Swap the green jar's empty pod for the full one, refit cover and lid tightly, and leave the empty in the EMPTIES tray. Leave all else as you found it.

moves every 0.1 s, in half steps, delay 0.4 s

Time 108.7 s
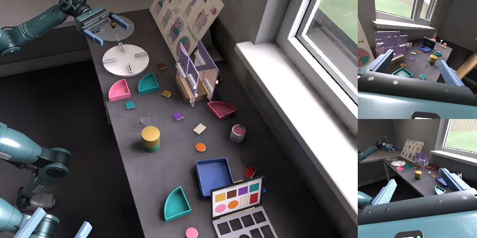C552 R450663308535508593590471468110e375705277 L453676469580508440441495420110e344706488

hold
B505499500
B517496500
B533493500
B546490500
B551489500
B549489500
B540491500
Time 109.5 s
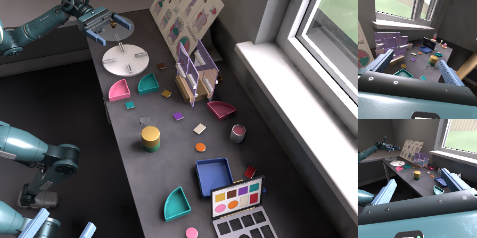C552 R454663307535508593590471468110e378705276 L457676468580507441441495420110e346706487

B525494500
hold
hold
hold
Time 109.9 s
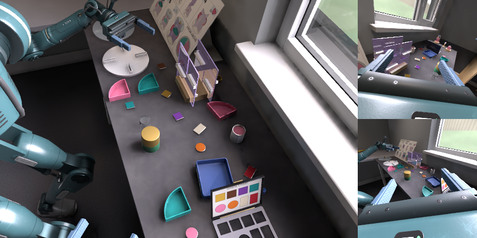C552 R476663302535508593590471468110e398705272 L478676463580508440441495420110e367706483

hold
hold
hold
R500520538497504505478 L502510477516504499464
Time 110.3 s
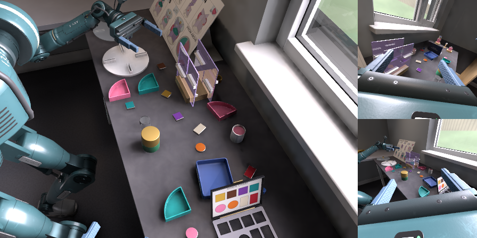C552 R479663301535508593590471469110e405705270 L482676463580508440441495420110e373706482

R500540575497508512500 L507518452533508496500
R498548594496510514500 L507522443551512486500
R498548592496510514500 L507522443565516475500
R498548592496508514500 L505522443572520470500
R498548592496508514500e482524533 L505522443572524470500
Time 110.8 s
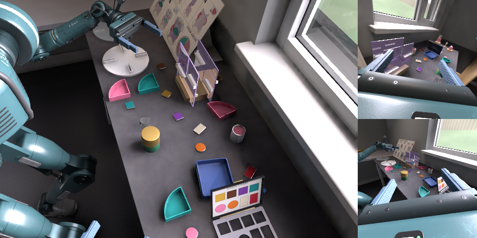C552 R479665304536509593590472468109e403706271 L482677461579510440440499420108e373705482

R499546590496510514500e485524537 L506522445569528471500
R499546590494510513500e487520536 L506520445567532470500
R499548590494508513500e492518536 L506520445566534469500
R498548592496508514500e495520539 L504522444566536469500
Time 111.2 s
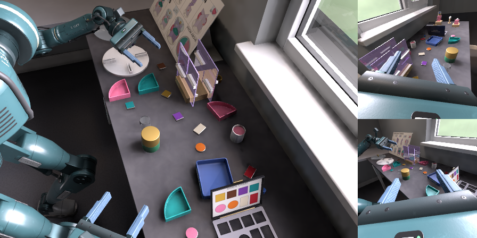C552 R479675324541516590591480462088e397712278 L484681448575525439435541436074e376701487

R499548590496510514500e496520545 L503522446563538470500
R497548590496510514500e499520553 L503520446562542472500
R499548590495510515500e500520560 L504520444560544471500
R499548590496510514500e500518564 L505520447558546472500
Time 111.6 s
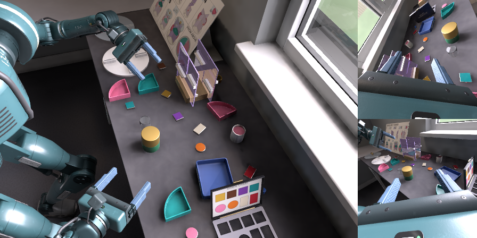C552 R479686344545524586589487457088e395717285 L485686436568540439439577482074e384695493

R500550584495508511500e496514564 L503522446557550474500
R503554572495506511500 L503522446553550476500
R507560554 L504520444542540487500
R512560535 L504518449528528498500
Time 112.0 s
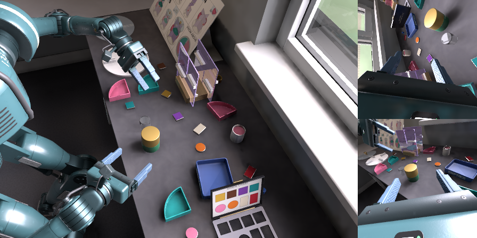C552 R478696363548531582587495451088e394721297 L486690425560554442460584537074e396688497

R508540515 L502510468514514502500
R503514504 L501504489
L500500500500500500500
hold
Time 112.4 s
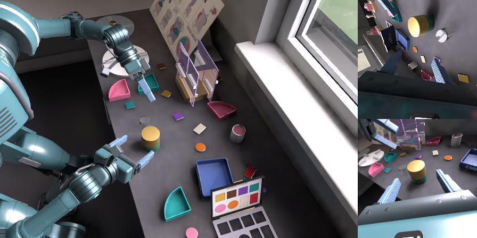C552 R479708379549537579585500447088e393724308 L487695413550567445493566574074e411688493

R503502504 L501502498502500501500
R510520520 L499506488515506505500
R521538539500502500484 L500512478529514509500
R525540545 L499514473539526507500
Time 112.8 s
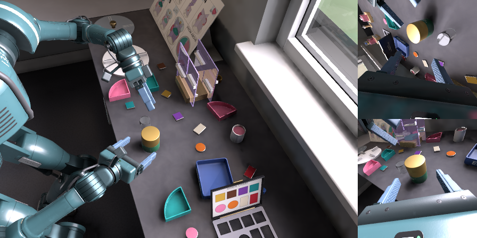C552 R480713381549537579585500447088e392724309 L487696409546571447497561579074e417688489

R524532542 L498514472543538503500e570486451
R523524535 L498512472545546504500
R519518529500500500460 L498514472544548505500
R510510516500498500460 L498512472541548506500
